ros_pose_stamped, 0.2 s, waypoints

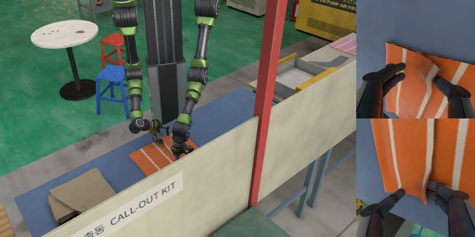R 270 -98 37, -15 43 -89, 36 -81 -46, 41, tips 0 -30 145, 12 28 146, -12 28 146. L 477 -6 37, -25 39 -89, 39 -80 -46, 40, tips 0 29 146, 12 -28 147, -12 -28 146. Base. Camera 1857 -292 1367, -79 14 -60, 21 98 -4
right_pose: {position: {x: 0.2696, y: -0.0977, z: 0.0373}, orientation: {x: -0.951, y: -0.197, z: 0.032, w: 0.235}}
right_gripper: {position: 0.0407}
right_thumb: {thumb_x: 0.0000, thumb_y: -0.0296, thumb_z: 0.1454}
right_index: {index_x: 0.0115, index_y: 0.0283, index_z: 0.1465}
right_middle: {middle_x: -0.0115, middle_y: 0.0281, middle_z: 0.1463}
left_pose: {position: {x: 0.4773, y: -0.0063, z: 0.0371}, orientation: {x: -0.945, y: -0.226, z: 0.076, w: 0.225}}
left_gripper: {position: 0.0398}
left_thumb: {thumb_x: 0.0000, thumb_y: 0.0289, thumb_z: 0.1458}
left_index: {index_x: 0.0115, index_y: -0.0280, index_z: 0.1465}
left_middle: {middle_x: -0.0115, middle_y: -0.0281, middle_z: 0.1465}
base: {forward: 0.0000, left: 0.0000, turn_left: 0.000}

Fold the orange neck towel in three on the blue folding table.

right_pose: {position: {x: 0.2716, y: -0.1029, z: 0.0378}, orientation: {x: -0.953, y: -0.197, z: 0.032, w: 0.229}}
right_thumb: {thumb_x: 0.0000, thumb_y: -0.0299, thumb_z: 0.1453}
right_index: {index_x: 0.0115, index_y: 0.0283, index_z: 0.1464}
right_middle: {middle_x: -0.0115, middle_y: 0.0281, middle_z: 0.1462}
left_pose: {position: {x: 0.4796, y: -0.0110, z: 0.0374}, orientation: {x: -0.945, y: -0.226, z: 0.074, w: 0.224}}
left_gripper: {position: 0.0395}
left_thumb: {thumb_x: 0.0000, thumb_y: 0.0291, thumb_z: 0.1453}
left_index: {index_x: 0.0115, index_y: -0.0279, index_z: 0.1464}
left_middle: {middle_x: -0.0115, middle_y: -0.0279, middle_z: 0.1465}
base: {forward: 0.0001, left: 0.0001, turn_left: 0.000}
